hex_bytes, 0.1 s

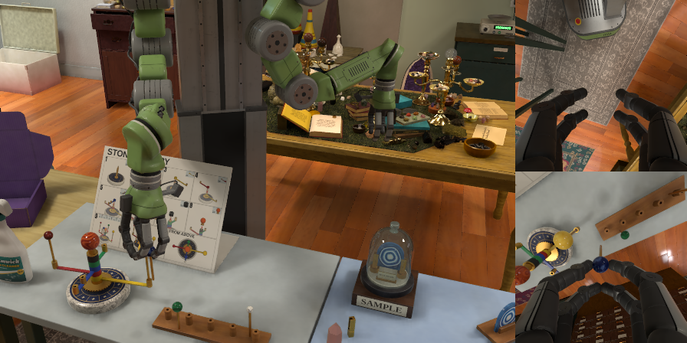R -238 646 883, -11 99 -13, 71 -1 -70, 19, tips 19 -18 146, 18 17 146, -18 6 143, -18 -7 143. L 383 653 1515, 0 100 0, -2 0 100, 40, tips 18 28 147, 18 -28 147, -18 -28 147, -18 28 146. Base. Camera 847, 0 46 89, 100 0 0

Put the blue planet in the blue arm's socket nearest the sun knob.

74771A7FA7F380181BF75800800800800800800800800800800800800800800800800800800AE3800800800800800800800800800800800800800800800
